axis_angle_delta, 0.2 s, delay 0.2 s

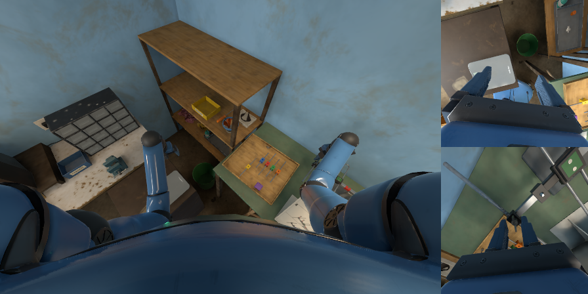R 445 -577 155, 0 0 -100, -100 -9 0, 30. L 477 273 208, 17 2 -98, 32 -95 3, 94. Base. Camera 98 -2 925, 51 -1 -86, -3 -100 0

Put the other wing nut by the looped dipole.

right position: 1.6 1.9 3.0; rotation: -0.15 0.02 -0.99 2.9; gripper: 1.5
left position: 0.0 0.0 0.0
base: 0.0 0.0 0.0
